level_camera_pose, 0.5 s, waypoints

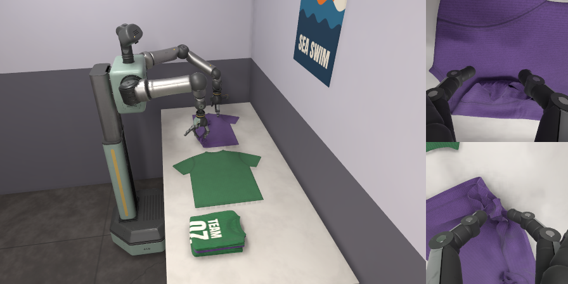R -95 1072 1745, -2 100 -1, -98 -2 19, 26, tips 0 -23 145, 23 102 129, 0 21 147, -23 100 131. L 16 1067 2073, -1 100 0, 16 0 -99, 57, tips 0 38 145, 23 -102 129, 0 -37 147, -23 -103 129. Base. Camera 1939, -1 54 84, 100 1 0
R476768686498600499402498519026t500500500i500500500m500500500r500500500 L504767768499600500516500401057t500500500i500500500m500500500r500500500 B500500500

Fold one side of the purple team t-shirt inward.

R476768686499600501401499489025t500499499r500503497 L505764768499600499516500401058i500501501r500502501
